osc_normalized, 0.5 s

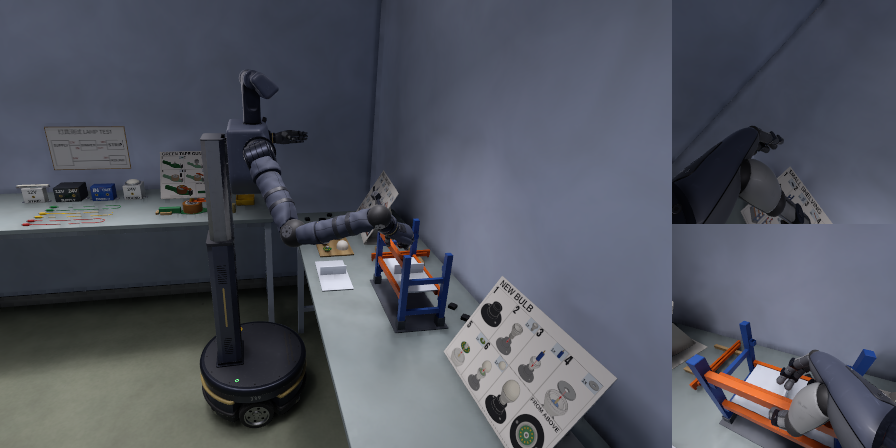R 514 -511 256, 2 55 -83, 100 1 3, 32, tips 15 23 125, 24 70 125, 6 70 125, -10 41 66, -22 39 59. L 303 488 442, 77 -63 -5, -64 -77 -10, 96, tips 15 12 123, 21 -106 124, 4 -106 125, -13 -107 122, -28 -104 102. Base. Camera 34 -1723 855, 20 90 -38, 98 -20 3

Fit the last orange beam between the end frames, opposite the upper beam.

[0.127, 0.288, 0.168, -0.143, -0.170, 0.290, 0.33, 0.000, 0.000, 0.000, 0.000, 0.000, 0.000, 0.000, 0.000, 0.000, 0.000, 0.000, 0.000, 0.000, 0.000, 0.000, 0.000, 0.000, 0.000, 0.000, 0.000, 0.000, -1.00, 0.000, 0.000, 0.000, 0.000, 0.000, 0.000, 0.000, 0.000, 0.000, 0.000, 0.000, 0.000, 0.000, 0.000, 0.000, 0.000, 0.000, 0.000]
